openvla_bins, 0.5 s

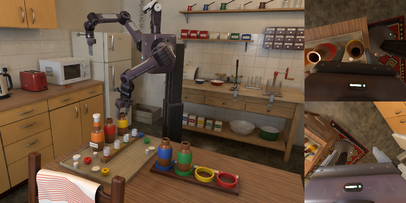R -499 -390 1739, -2 96 29, -33 -29 90, 110. L -198 85 1402, -23 85 47, 70 -19 69, 64. Base. Camera 646, 3 -96 -29

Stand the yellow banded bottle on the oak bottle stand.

128 128 128 128 128 128 255 128 130 128 128 128 128 75 128 128 128
